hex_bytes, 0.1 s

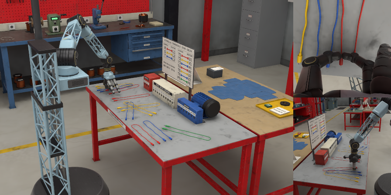R -332 1199 3130, 5 100 -6, 62 -8 -78, 0, tips 0 -14 158, 30 114 166, 0 8 160, -30 119 162. Camera 1222, 0 38 93, 100 0 0

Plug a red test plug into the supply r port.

7FE8097AE800800800FF28008008008007E0814800800800800800800
